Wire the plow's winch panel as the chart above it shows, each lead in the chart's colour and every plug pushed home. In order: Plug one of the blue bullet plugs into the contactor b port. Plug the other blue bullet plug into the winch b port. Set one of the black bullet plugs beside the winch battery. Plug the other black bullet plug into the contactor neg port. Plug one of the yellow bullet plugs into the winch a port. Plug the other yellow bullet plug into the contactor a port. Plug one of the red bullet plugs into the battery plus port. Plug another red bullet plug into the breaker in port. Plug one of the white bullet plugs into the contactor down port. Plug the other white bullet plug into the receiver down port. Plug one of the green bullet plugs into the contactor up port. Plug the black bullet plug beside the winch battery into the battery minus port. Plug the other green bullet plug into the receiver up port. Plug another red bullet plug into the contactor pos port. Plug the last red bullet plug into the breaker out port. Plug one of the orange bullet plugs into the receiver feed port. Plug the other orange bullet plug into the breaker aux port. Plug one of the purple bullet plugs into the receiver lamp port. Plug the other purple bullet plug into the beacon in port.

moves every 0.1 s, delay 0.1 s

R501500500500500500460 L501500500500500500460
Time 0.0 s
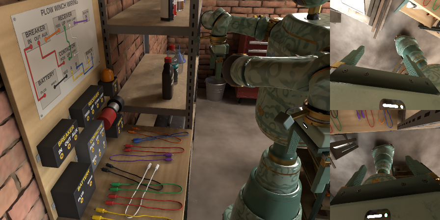C530 R549605517500600500498500600110e552565587 L571601361500600500498500600110e548567426

R504492500500498502460 L500500500500500500460
R508480500499495505460 L500499500500500500460
R513470500498492508460 L501499500500500500460
R516462501498490510460 L501499500500500500461
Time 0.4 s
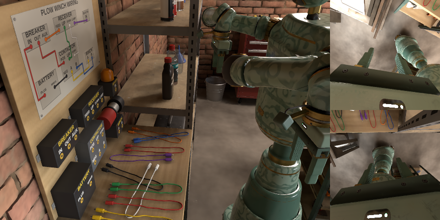C530 R552598517493600498490501600033e553560588 L571601361500600500498500600033e548567426

R518458501498489510475 L501500500
R518458500498489510500
R517459499498489510500e507475500
R518458499498489510500e508475499
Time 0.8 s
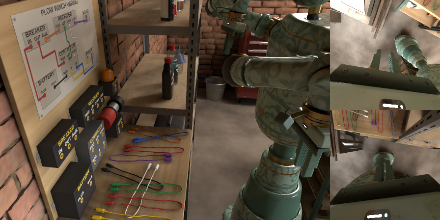C530 R560579517478597493474501596006e557547588 L571601361500600500498500600023e548567426

R516464500498491509500
R512473500498493507500
R507484500499496504500
hold
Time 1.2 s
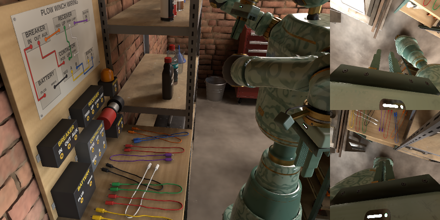C530 R565567517468594487463500593006e560539588 L571601361500600500498500600023e548567426

hold
hold
hold
hold
hold
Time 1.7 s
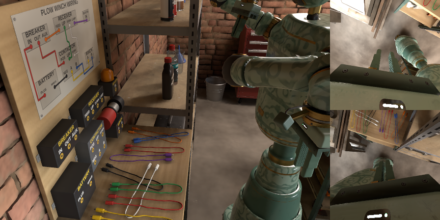C530 R565567517468594487463500593006e560539588 L571601361500600500498500600023e548567426

L501499500
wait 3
B501500496
B503498484
B505496468
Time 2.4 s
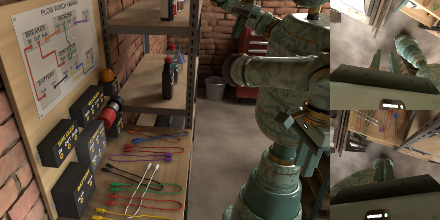C530 R566567517468594488464500593006e562539590 L569601362500600500499500600023e546567428

B507495454
B510494444
B511492437
B511492432
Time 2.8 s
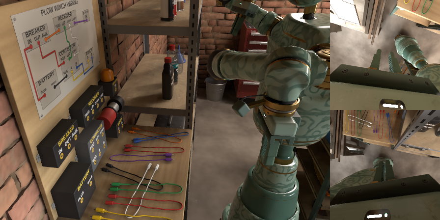C530 R566567530466594493478500598006e575539603 L547601375500600500514500599023e532567446

B511492431
B511492437
B509493444
B507495454
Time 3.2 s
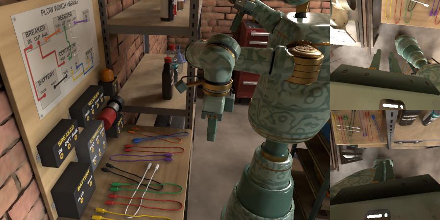C530 R570567546466594499498500600006e593539616 L520601399500600500533500594023e521567470

B506497468
R501499498 B503498484
hold
L501500499
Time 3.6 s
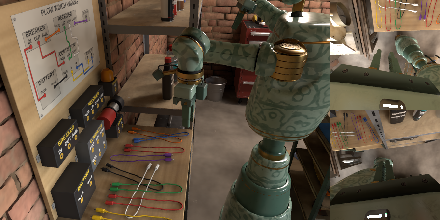C530 R573567552466594502507500600006e599539619 L511601410501600500541500591023e518567478

hold
hold
hold
L500500500
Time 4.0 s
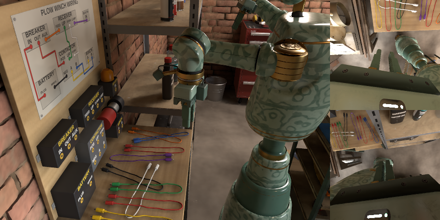C530 R573567552466594502507500600006e599539619 L511601409500600500541500591023e518567478

R501504500e506499501 L501504500e499505500
R500512500e510501502 L501512500e498513500
R500519500e508508502 L500518500e497519500
R499523500e505513502 L499523500e496524500
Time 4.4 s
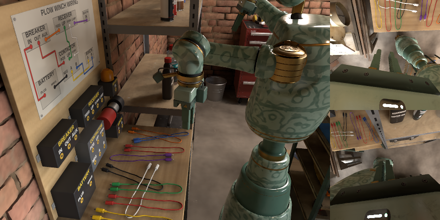C530 R573571552466594502507500600006e602540620 L512605409500600500541500591023e517573478

R499526500e503516503 L499526500e496526501
R500522500e502516502 L500523500e496523501
R501520500e500517502 L501521500e496521501
R501519500e499517501 L501519500e496519501
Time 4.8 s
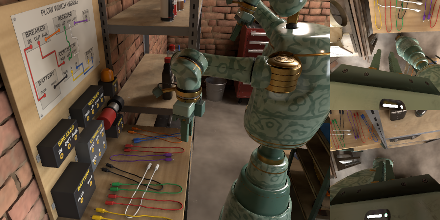C530 R572581552466594502507500600006e603548620 L511616409500600500541500591023e516583478

R500520500e499517501 L500519500e495519500
R500521500e499518501 L500521500e495521500
R501521500e498518501 L501522500e495522500
R502517500e499515501 L501517500e495517500
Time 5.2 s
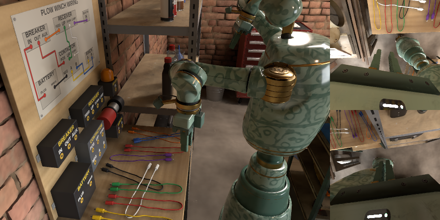C530 R572591552466594502507500600006e602555621 L511625409500600500541500591023e513593478

R502511499e500512500 L501510499e495510500
Re501505499
hold
hold
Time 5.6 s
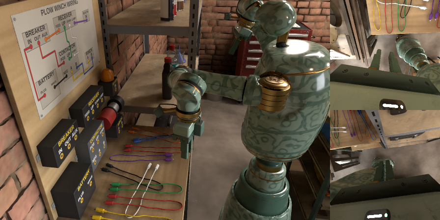C530 R573595552465594502507500600006e602558621 L511629409500600500541500591023e512595478

hold
hold
hold
L501500499
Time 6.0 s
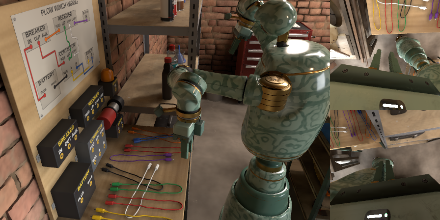C530 R573595552466594502507500600006e602558621 L511629409500600500541500591023e512595478

L503499496498501499500
L504498492496502498500
L505497489494502496500
L507496485492503495500e498516495
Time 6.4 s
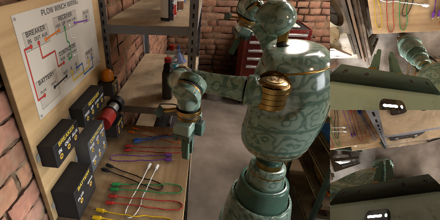C530 R573595552466594502507500600006e602558621 L512629407503600496542503590023e512597477

L509494482490504494500e498521493
L510491479488505492500e498522492
L510489477486506490500e499524491
L511485476484507488500e500527489
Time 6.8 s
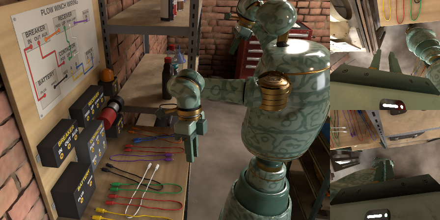C530 R573595552466594502507500600006e602558621 L516625398513597479549512586023e511606473

L511481475483507486500e501530487
R501500500 L510477475481508484500e502532485
L509472476479509481500e505535483
L506467480479510479500e507537481
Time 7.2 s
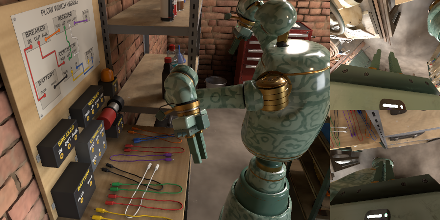C530 R573595552466594502507500600006e602558621 L521615386531579448565522573023e512620467

L503462484478511476500e510538479
L498459490476511472500e513539477
L491457498475511469500e517540475
L483457506474510467500e521540472
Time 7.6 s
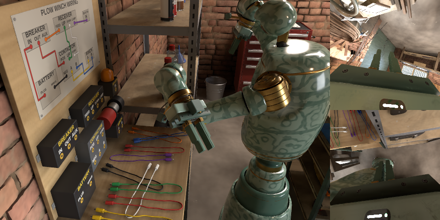C530 R573595552466594502507500600006e602558621 L520597382545539419584513553023e517637457

L475459515473510464500e524538469
L468465526472509461500e528537467
L460472538470507458500e532534464
L453478553465505456500e535529461
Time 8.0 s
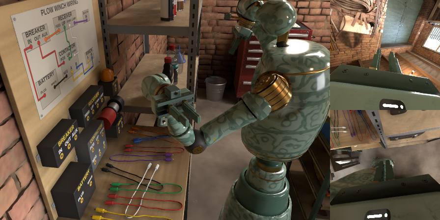C530 R573595552466594502507500600006e602558621 L508582391540484410590486542023e529652443

L447484574456504454500e538524457
L443497600444504454500e539517454
L444517619438506459500e535509455
L455536621441509466500e526502464
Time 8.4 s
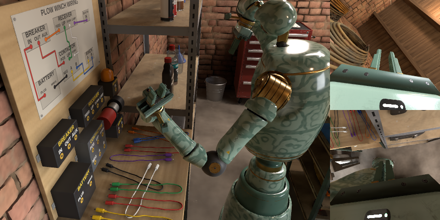C530 R573595552466594502507500600006e602558621 L484579428498414449574465558023e544660425

L468543612449512473500e516499475
L480538601457514479500e507497486
L487532590463514483500e500497495
L491530581467514484500e496497500
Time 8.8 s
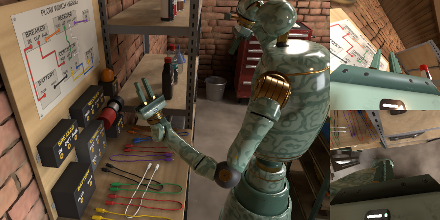C530 R573595552466594502507500600006e602558621 L472596475461410521575482564023e548660419

L494534575469513484500e494497502
L496539567471510484500e493497502
L498545559471508483500e493497502
L500549550471506482500e494497502
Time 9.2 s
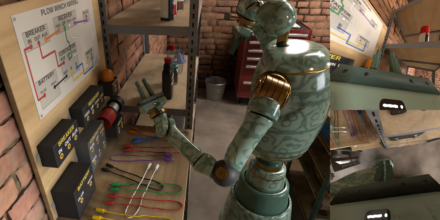C530 R573595552466594502507500600006e602558621 L469613507450440563582491556023e546659421

L501552542471503482500
L501552532473500484500
L501552523474498484500e493496503
L501550513475496484500e492495502
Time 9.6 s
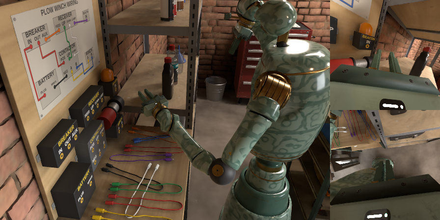C530 R573595552466594502507500600006e602558621 L470636524443485580582493557023e544659423

L499545504479494484500e493497503
L498539498482492483500e493498505
L497534493485490482500e493498507
L497529490488488482500e494498508
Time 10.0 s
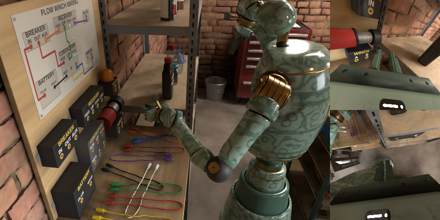C530 R573595552466594502507500600006e602558621 L469657524435528571572491569023e541658425

L499526488490487482500e494499509
L500521486491487483500e494499509
L501518484492487485500e495500508
L502515484492487487500e495500508
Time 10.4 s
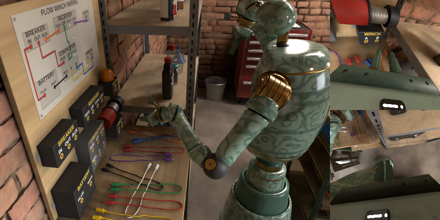C530 R573595552466594502507500600006e602558621 L469666519434551555556485581023e539657429

L503513483492487489500e495499508
L503509483492488491500e496499507
L502506484493489492500e496499508
L502505485493490494500e496499507
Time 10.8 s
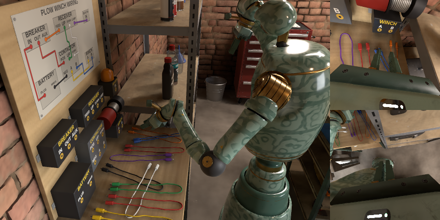C530 R573595552466594502507500600006e602558621 L470672512435567536538488592023e537657432

L502504486493491495500e496499506
L503502487494491496500e497499506
L503500488495492497500e498500505
L502499490496494498500e498500504
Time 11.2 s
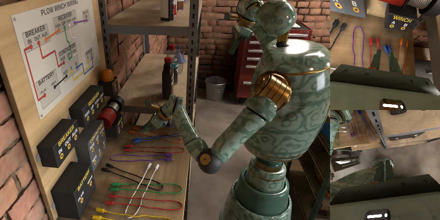C530 R573595552466594502507500600006e602558621 L471673505436574519522495597023e536657434

L501499492497495498500e498500504
L501499493497495499500e498499503
L501499494497496499500
L501499496
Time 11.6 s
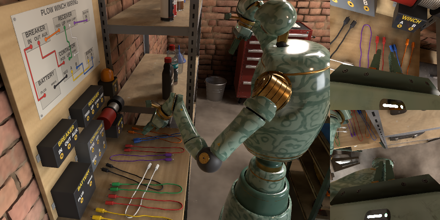C530 R573595552466594502507500600006e602558621 L471673503436576511516499599023e535657435

L501499498499499500500
hold
hold
hold
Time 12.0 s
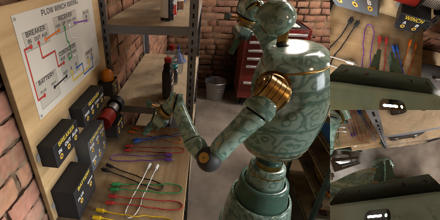C530 R573595552466594502507500600006e602558621 L471673502436577509515500599023e535657436

L493508507500493500503
L486517513500486500500
L484522517501482500500
L483523518501481500500
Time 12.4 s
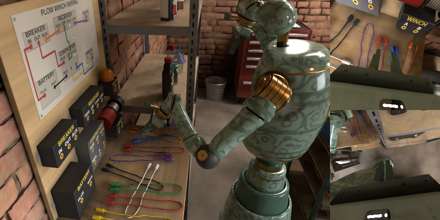C530 R573595552466594502507500600006e602558621 L467678505436577500501500600026e535658447

L483523518500481500500
L484522517500482501500
L490518513500488501500
L495514507500493501500e496494514
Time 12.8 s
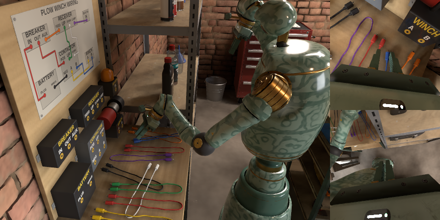C530 R573595552466594502507500600006e602558621 L460688513438577483474500597026e534656463

L498512503
L499510501501499500500
L500506500
L501502500500500500532
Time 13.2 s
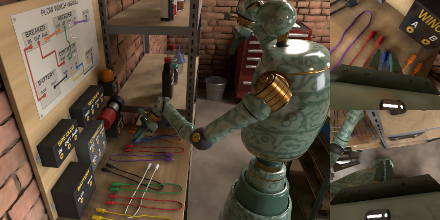C530 R573595552466594502507500600006e602558621 L459693514439577480469500595025e533655465

hold
hold
hold
L500498499
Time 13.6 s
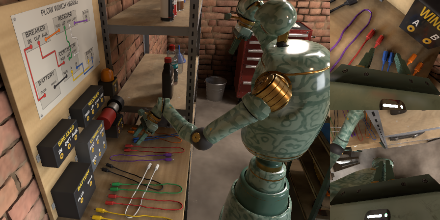C530 R573595552466594502507500600006e602558621 L459693514439577480469500595058e533655465

L502492500
L505487502
L509489504
L511493504
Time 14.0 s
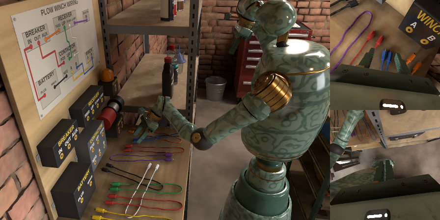C530 R573595552466594502507500600006e602558621 L461690515439577481469500595058e534656465

L507496503
hold
hold
L501500499500500500465
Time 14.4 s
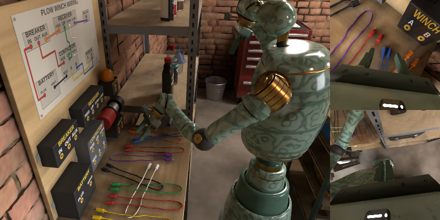C530 R573595552466594502507500600006e602558621 L463689516439577480469500595058e535657466

L501499500
hold
hold
hold
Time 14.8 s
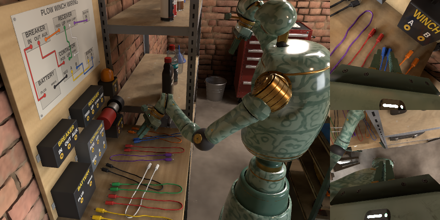C530 R573595552466594502507500600006e602558621 L463688516439577480469500595023e535657466

hold
L507506498500501500500
L513512497
L512512497
L508510499
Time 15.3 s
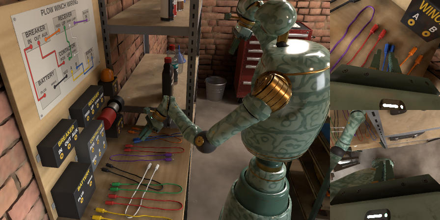C530 R573595552466594502507500600006e602558621 L467692515439577481470500595023e538660464

L504510500
L501510500
L500506499
L500501500500501500515
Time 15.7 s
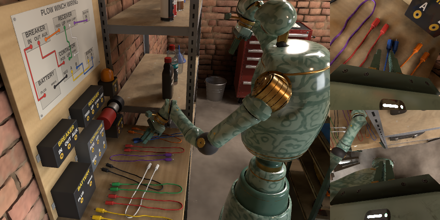C530 R573595552466594502507500600006e602558621 L468696515439577481470500595023e538660463

L500499503
L499499505
L499500506
L498500505
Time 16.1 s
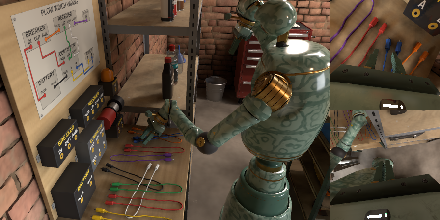C530 R573595552466594502507500600006e602558621 L467696517439577481471500596037e538660465

L494499502
L490499497501500500487
L489499495e491493497
L489499495500500500500
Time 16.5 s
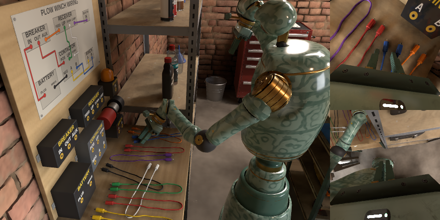C530 R573595552466594502507500600006e602558621 L464696516439577482471499596024e536658465

L490499495
L491500496
hold
L499499499
